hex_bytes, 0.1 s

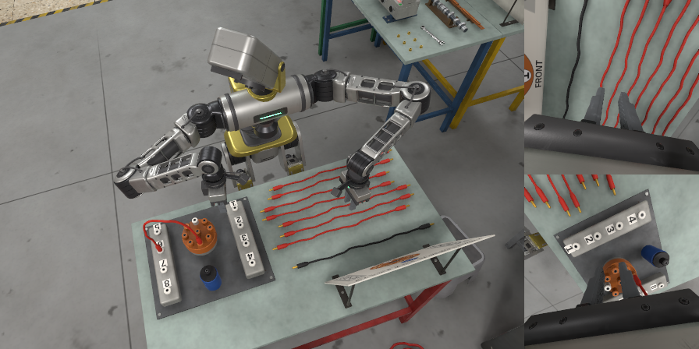R -193 1034 585, 3 99 -12, 12 -12 -99, 24. L 222 1137 635, -4 100 -7, -37 5 93, 24. Base. Camera 1275, -6 83 56, 100 7 0

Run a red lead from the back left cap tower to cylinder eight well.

8DE8448A881376F7B5C7C6F77D78567F3760821C7C800800800
